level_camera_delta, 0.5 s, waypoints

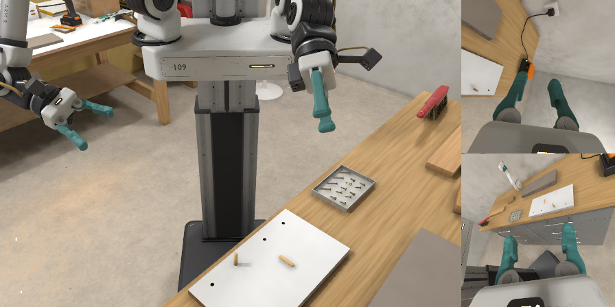R -265 399 627, 88 38 -30, -42 31 -85, 72. L 137 294 491, 1 48 -87, -35 -82 -46, 34. Camera 652, 0 59 80, 100 1 0

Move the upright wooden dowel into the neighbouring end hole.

R500500500500500500500 L444606525525451550500
